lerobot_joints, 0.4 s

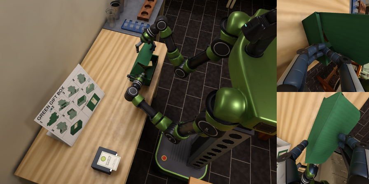R joints 18 20 127 35 -110 151, 523 -295 1089, 9 3 -100, -83 -55 -9, 80, tips 0 -49 146, 12 48 147, -12 48 147. L joints -22 11 93 80 -75 91, 499 -158 953, 9 -71 -70, -26 -69 67, 0, tips 0 5 144, 12 -2 146, -12 -4 146. Torso joints 638. Base. Camera 285 629 2089, 15 -50 -85, -95 -32 3
{"right_j1.pos": 18.3, "right_j2.pos": 19.8, "right_j3.pos": 126.8, "right_j4.pos": 35.3, "right_j5.pos": -109.8, "right_j6.pos": 151.5, "right_grip.pos": 63, "right_thumb_x.pos": 0.0, "right_thumb_y.pos": -48.8, "right_thumb_z.pos": 145.5, "right_index_x.pos": 11.5, "right_index_y.pos": 47.8, "right_index_z.pos": 146.5, "right_middle_x.pos": -11.5, "right_middle_y.pos": 48.3, "right_middle_z.pos": 146.5, "left_j1.pos": -22.5, "left_j2.pos": 10.9, "left_j3.pos": 92.6, "left_j4.pos": 80.0, "left_j5.pos": -75.0, "left_j6.pos": 91.0, "left_grip.pos": 0, "left_thumb_x.pos": 0.0, "left_thumb_y.pos": 4.6, "left_thumb_z.pos": 144.0, "left_index_x.pos": 11.5, "left_index_y.pos": -1.8, "left_index_z.pos": 145.8, "left_middle_x.pos": -11.5, "left_middle_y.pos": -4.4, "left_middle_z.pos": 145.6, "t1.pos": 638.0, "forward.pos": 0.0, "left.pos": 0.0, "turn_left.pos": 0.0}

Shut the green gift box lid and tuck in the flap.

{"right_j1.pos": 20.4, "right_j2.pos": 6.1, "right_j3.pos": 136.6, "right_j4.pos": 34.3, "right_j5.pos": -102.3, "right_j6.pos": 143.7, "right_grip.pos": 63, "right_thumb_x.pos": 0.0, "right_thumb_y.pos": -49.0, "right_thumb_z.pos": 145.5, "right_index_x.pos": 11.5, "right_index_y.pos": 48.1, "right_index_z.pos": 146.6, "right_middle_x.pos": -11.5, "right_middle_y.pos": 48.7, "right_middle_z.pos": 146.5, "left_j1.pos": -23.0, "left_j2.pos": 10.9, "left_j3.pos": 91.6, "left_j4.pos": 79.4, "left_j5.pos": -74.7, "left_j6.pos": 90.6, "left_grip.pos": 0, "left_thumb_x.pos": 0.0, "left_thumb_y.pos": 0.2, "left_thumb_z.pos": 143.3, "left_index_x.pos": 11.5, "left_index_y.pos": 1.1, "left_index_z.pos": 144.6, "left_middle_x.pos": -11.5, "left_middle_y.pos": -3.0, "left_middle_z.pos": 144.7, "t1.pos": 637.3, "forward.pos": 0.0, "left.pos": 0.0, "turn_left.pos": 0.0}
